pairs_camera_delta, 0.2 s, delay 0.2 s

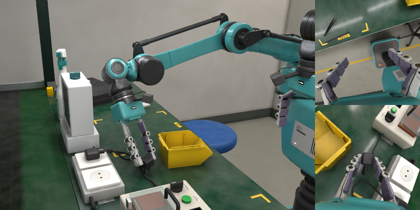R -38 143 854, 34 94 -11, -70 17 -69, 37. L 337 76 728, -3 94 35, -32 -34 89, 116. Camera 478, 3 -94 -35

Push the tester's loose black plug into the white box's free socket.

R: position x=-1 y=-7 z=-3 rotation rx=+0.0 ry=+2.4 rz=+0.8 grip=-37 | L: position x=+0 y=+0 z=+0 rotation rx=+0.0 ry=+0.0 rz=+0.0
